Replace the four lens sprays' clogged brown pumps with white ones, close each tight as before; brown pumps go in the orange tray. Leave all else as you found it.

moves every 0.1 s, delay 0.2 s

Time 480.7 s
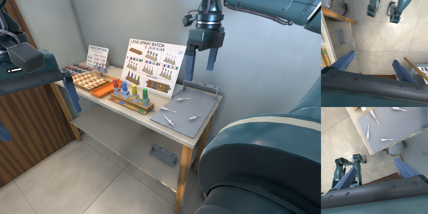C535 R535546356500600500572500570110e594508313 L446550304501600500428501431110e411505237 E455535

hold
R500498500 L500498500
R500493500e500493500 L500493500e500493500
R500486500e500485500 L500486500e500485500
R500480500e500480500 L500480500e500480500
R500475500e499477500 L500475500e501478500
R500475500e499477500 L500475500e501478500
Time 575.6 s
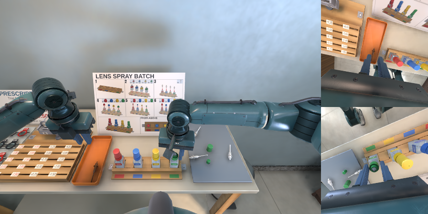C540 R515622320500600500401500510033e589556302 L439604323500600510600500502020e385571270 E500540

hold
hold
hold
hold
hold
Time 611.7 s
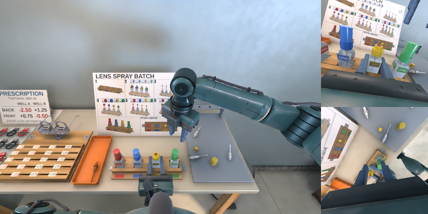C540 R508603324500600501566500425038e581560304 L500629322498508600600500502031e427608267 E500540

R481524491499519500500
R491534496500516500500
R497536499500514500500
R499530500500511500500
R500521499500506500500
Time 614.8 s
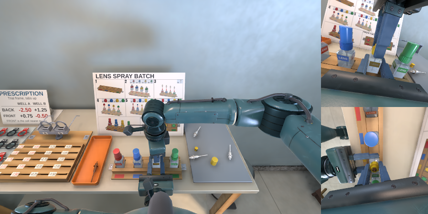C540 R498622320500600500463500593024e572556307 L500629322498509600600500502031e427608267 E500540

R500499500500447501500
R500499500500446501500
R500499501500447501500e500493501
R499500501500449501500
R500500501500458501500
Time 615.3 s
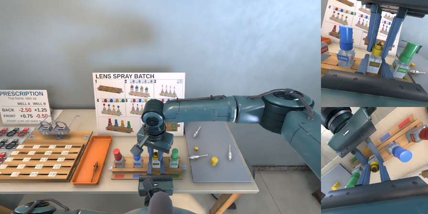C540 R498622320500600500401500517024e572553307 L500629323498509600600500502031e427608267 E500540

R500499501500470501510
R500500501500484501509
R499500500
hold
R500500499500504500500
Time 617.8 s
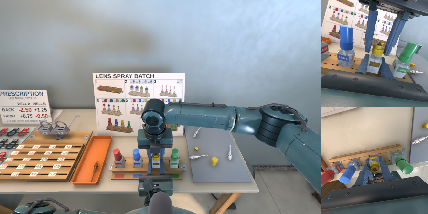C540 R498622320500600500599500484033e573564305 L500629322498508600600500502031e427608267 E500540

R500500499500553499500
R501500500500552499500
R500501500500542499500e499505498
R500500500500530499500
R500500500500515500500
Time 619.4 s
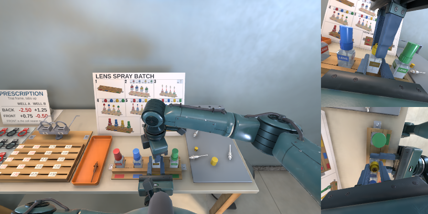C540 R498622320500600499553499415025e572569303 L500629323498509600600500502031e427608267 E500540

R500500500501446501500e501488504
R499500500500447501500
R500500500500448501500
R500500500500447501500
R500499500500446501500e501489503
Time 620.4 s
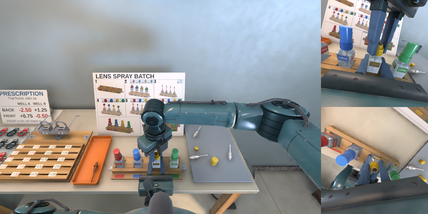C540 R498622320500600500560499580024e572560306 L500629322498509600600500502031e427608267 E500540

R500499501500446501500
R500499500500447501500
R500499500500447501500e500491502
R500499500500447501500
R500499501500447501500
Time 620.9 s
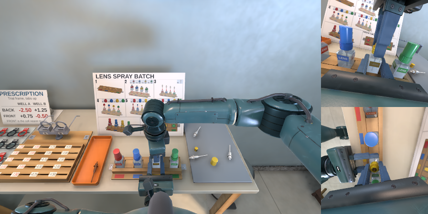C540 R498622320500600501453499588024e572555307 L500629323498509600600500502031e427608267 E500540

R500499501500447501500
R500499501500447501500e499494501
R500499501500447501500
R500500501500449501500
R499500501500458501500
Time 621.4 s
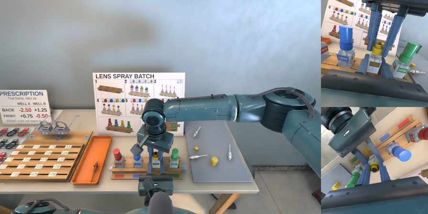C540 R498622320500600500401500517024e572553307 L500629323498509600600500502031e427608267 E500540

R499499501501470501510e499495501
R499499501501483501508
R500500500
hold
R500500500499504500500
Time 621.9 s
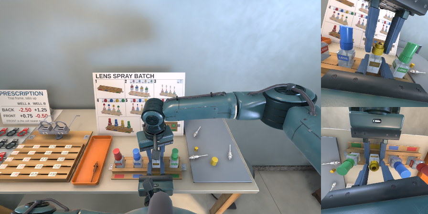C540 R498621320500600501405500469032e572551308 L500629322498508600600500502031e427608267 E500540

R500500500499523500500
R500500500500543499500
R500500500500551499500
R500500500500552499500e499501500
R501500500500553499500
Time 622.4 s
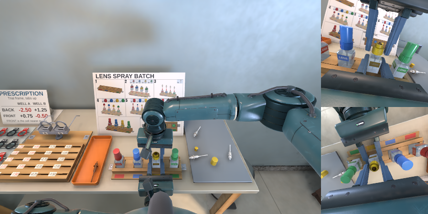C540 R498621320500600500405500532032e572553307 L500629322498508600600500502031e427608267 E500540

R500500500500553499500
R500501500500553499500
R500501500500552499500
R500500500500553499500
R500500500500553499500e500504499
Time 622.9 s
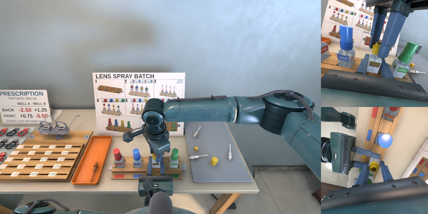C540 R498622320500600500477500597032e572556307 L500629322498508600600500502031e427608267 E500540

R500500500500553499500
R500500500500553499500
R500500500500553499500
R500500500500553499500
R500500500500552499500e501504499
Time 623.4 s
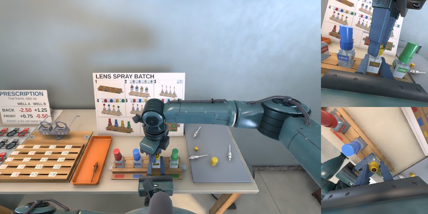C540 R498622320500600500563500578032e572560306 L500629322498508600600500502031e427608267 E500540

R500501500500553499500
R500500500500553500500
R500500500500553500500
R500500500500552499500
R500500500500551499500e499506498
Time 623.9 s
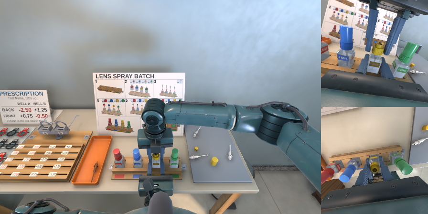C540 R498622320500600500599500488032e573564305 L500629322498508600600500502031e427608267 E500540

R500500499500541499500
R500500500500530499500
R500500500500516500500
hold
hold
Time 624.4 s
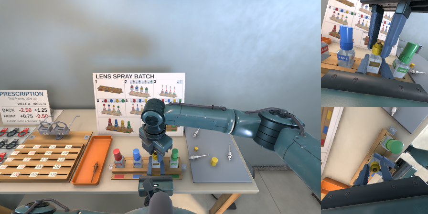C540 R498622320500600500570500429032e572567304 L500629322498508600600500502031e427608267 E500540

R500500500500500500483
hold
hold
hold
hold
hold
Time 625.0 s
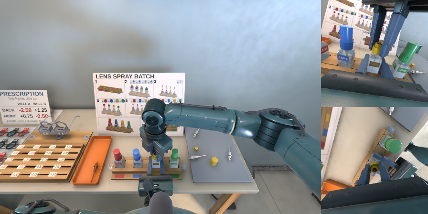C540 R498622320500600500570500428025e573567304 L500629322498508600600500502031e427608267 E500540

R499500500500479500500
R499500500500458501500
R500500500500452501500e501491503
R500500500500451501500
R500500500500451501500
R500500500500451501500e499490503
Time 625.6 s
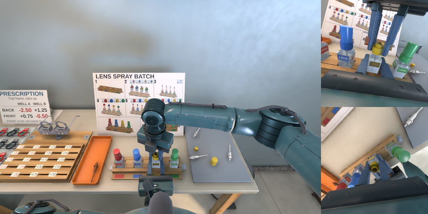C540 R498621320500600500598500479024e573563305 L500629322498508600600500502031e427608267 E500540

R500500500500451501500
R500500500500451501500
R500500500500451501500
R500500500500451501500
R500500500499451501500e500492502
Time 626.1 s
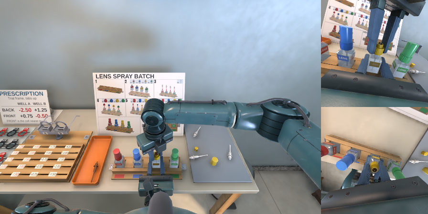C540 R498621320500600501574499567024e572559306 L500629322498509600600500502031e427608267 E500540

R500500500499451501500
R500500500500451501500
R500500501500451501500
R501500501500451501500e500493501
R501500501500452500500
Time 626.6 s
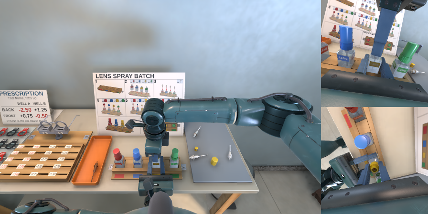C540 R498621320500600500480500598024e572556307 L500629323498509600600500502031e427608267 E500540

R500500501500451500500
R500500501500451501500
R500499501500449501500e501494501
R500498501501447501500
R500497501501447501500
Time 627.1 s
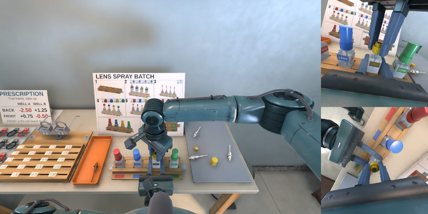C540 R498621320500600500409500541024e572553307 L500629323498509600600500502031e427608267 E500540

R500497501500450501500e500492501
R500498501500469501500
R500499501500490500500
hold
hold
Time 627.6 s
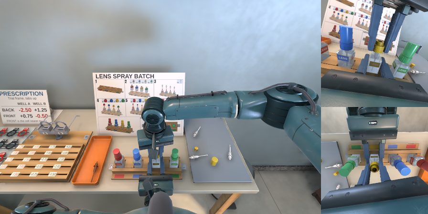C540 R498620320500600500403500475024e572550308 L500629323498509600600500502031e427608267 E500540

R499494501501503500500
R499488501501508500500
R500480500500519500500
R502474499499530500500
R505469499500538500500
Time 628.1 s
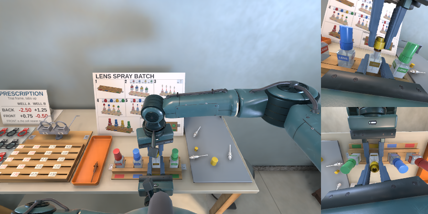C540 R498616320500600501401500483024e572548308 L500629322498508600600500502031e427608267 E500540

R511470499500542499500
R521480497499546499500e521488496
R530490497499550499500e530491493
R539497496499552499500
R544500496499553499500
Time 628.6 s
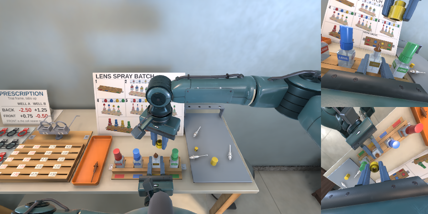C540 R507603319499600500425499566024e582542306 L500629322498508600600500502031e427608267 E500540

R544501496500553499500
R543503496500553499500
R538507496499553499500e532501481
R533511497499554499500e527502482
R527518498499553499500e522507484
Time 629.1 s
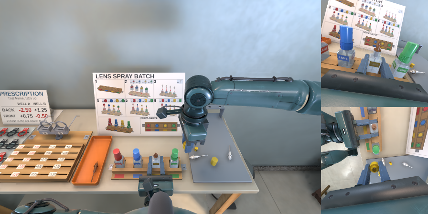C540 R528603317499600501508499600024e604543296 L500629322498508600600500502031e427608267 E500540

R522525498500553499500
R516533498500553499500
R509538499500552499500
R504541500500546499500
R501542500500538500500
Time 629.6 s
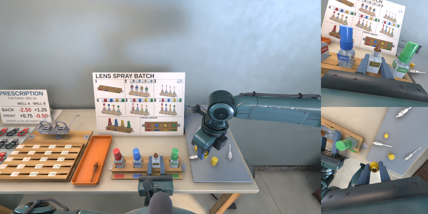C540 R541617316500600500589500546024e611550289 L500629322498508600600500502031e426608267 E500540

R500537500500522500500
R500530500e496512500
R500521500501501500500e497507500
R500513500e498504500
R500506500
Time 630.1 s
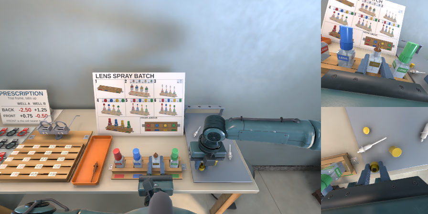C540 R541638316500600500600500502024e609560289 L500629322498508600600500502031e427608267 E500540

hold
hold
R500500500
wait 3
R500500500500500500511 L500500500500500500511
hold
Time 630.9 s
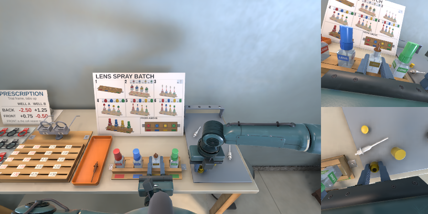C540 R541639316500600501600500502024e609560289 L500629322498508600600500502031e427608267 E500540

hold
hold
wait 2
R500498500 L500498500
R500492500 L500494499
R499485501500495500500 L500487498
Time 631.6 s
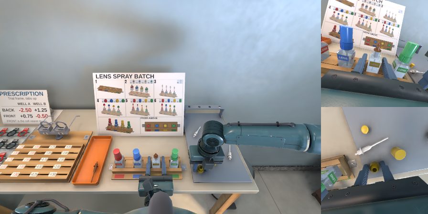C540 R541638316500600501600500502035e609560289 L500629322498508600600500502042e427608267 E500540

R498482503500482499500 L500479497
R497483505500468498500 L500476496
R496486507499458497500 L500481497
R495490508499453496495e488487512 L499489498501500500460
R494493509499452496500e487487512 L500496499501500500460
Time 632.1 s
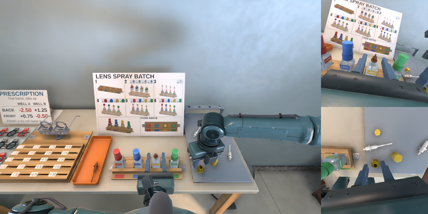C540 R540630318503600501589497545035e607555292 L500619321498509600600500502042e425607268 E500540

R493494511498452497500e485489512 L500499500500500500463
R492496512497452496500
R491497513497452496500
R492498512496456496500
R493499511496463497500
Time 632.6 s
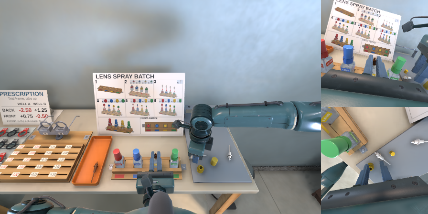C540 R536627324510599503519495598030e599550298 L500618321498508600600500502010e425607268 E500540

R494500508498474498500
R496500505499485499500e493496504
R499500502500493499500
hold
R500500500
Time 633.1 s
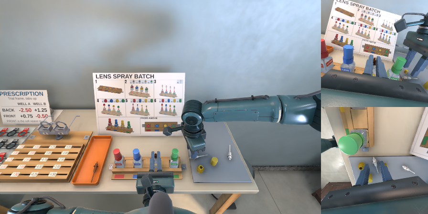C540 R534627328514599504475500597030e594548301 L500618321498508600600500502009e425607268 E500540

hold
hold
R499505500 L500494500
R499512500 L500485500
R500519500 L500473500
R500522500 L500463500e501494511
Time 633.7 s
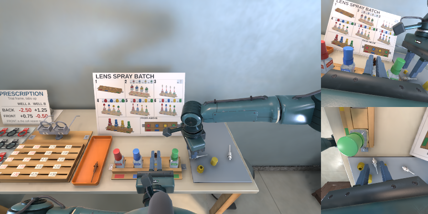C540 R533629328514599504475499597030e593550301 L500615321498508600600500502009e425606268 E500540

R500520500 L501456500499500500500e503492514
R500515500499500500470 L500454500497500500500e506494512
R500507499 L494459501492500500500e506501502
L485468502485500500500e505508491
L472483503480500500500e497507487
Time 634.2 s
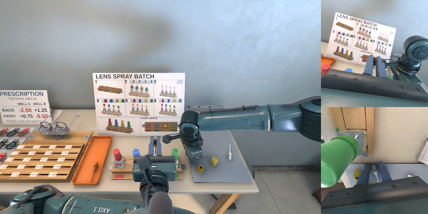C540 R533638328514599503475501597019e592555301 L498592321498515599600500502009e427604273 E500540

L460496504477500500500e484500491
L450506506476499500500e470493492
L444511506476499500500e462489490
L441513506476500500500e454482491
L441513505476500500500e455478490
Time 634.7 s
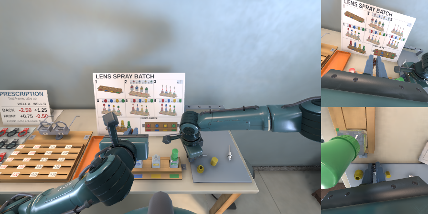C540 R533638328514599503475500597009e592554301 L472592324499559580600500502009e415603267 E500540

R500500501 L441512505475499500500e461477489
L442514505474500500500e458468491
L449521503473500500500e458460494
L457529501472499499500e465460497
L469541499473499499500e481475499
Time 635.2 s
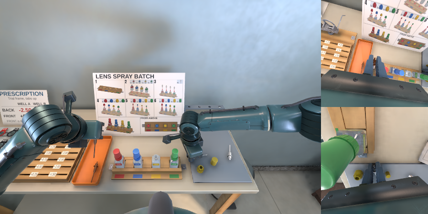C540 R533638328514599503475500597009e592555301 L441601327499590543600501502009e391587262 E500540

L481549498476500499500
L491548498483500500500
L498543498490500500500
L500530499496500500500
L501518499499500500500
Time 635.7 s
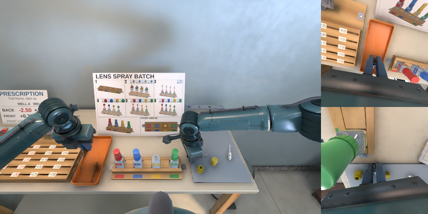C540 R533638328514599503475500597009e592555301 L434625325500599510600500502009e388584262 E500540

L500508500
L500502500
L500500500
hold
R500499500 L500501500
R500493500 L500505500
R500484500 L500510500
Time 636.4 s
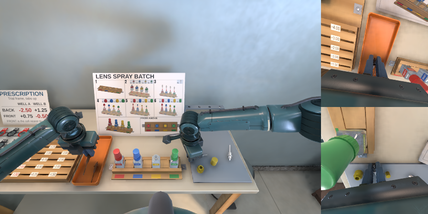C540 R533638328514599503475500597009e592555301 L434629326500599510600500502009e389585261 E500540

R500469500 L500515500
R500457500502502501500 L500518500
R499453502509509505500e519474493 L500516500
R498455503516516510500 L500512500500500500511
R496457504520521515500
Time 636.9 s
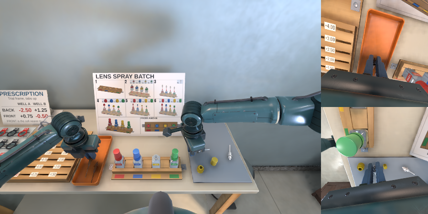C540 R533620328510599509481493598009e597545300 L434637325500599510600500502009e390587260 E500540

R495461504521523518500 L500501500
R492467502521523520500
R488471501520523522500 L500499500
R483474500519522525500 L500495500
R478477498518521527500 L500488500
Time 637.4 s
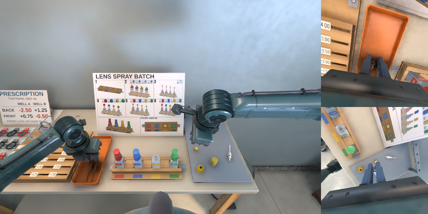C540 R530601330490590543525460588009e610542291 L434638325500599510600500502020e390588259 E500540

R472482495517519528500 L500476500
R466487493516517529500 L500466500
R462491492516515532500 L500457499
R462495491515513533500e472547507 L500452498e492480512
R464497491514511533500e472548501 L500455497e489472513
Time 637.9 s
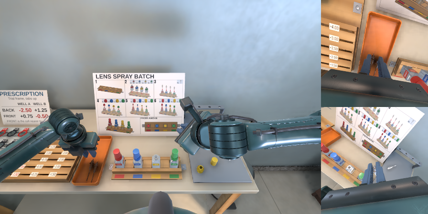C540 R515590327470559575574465557009e605558292 L434626325500599510600500502020e388583262 E500540

R469500492512508531500e475547494 L499462497e489471511
R477511493508504520500e481536492 L500474498e492478508
R484521495504501508500e486524494 L500484498e496487504
R492521498501500502500e493514495 L500493499e499495502
R498517499e498508496 Le500499501
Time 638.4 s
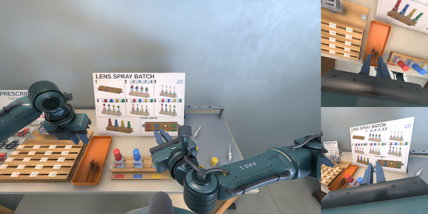C540 R498593322461524589591499541009e593579291 L434605324499599510600500502020e383571267 E500540

R500510500e500503498
hold
hold
L500500500
hold
